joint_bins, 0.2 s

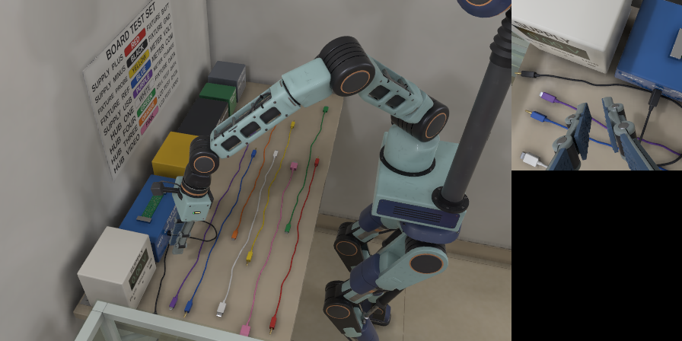R joints -50 45 -21 86 25 34 -18, 559 387 110, 26 18 -95, 60 -80 1, 19. Torso joints 359. Base. Camera 165 1074 1074, 19 -70 -68, -96 -27 0

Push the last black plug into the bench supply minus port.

142 130 149 121 128 128 83 35 128 128 128 128
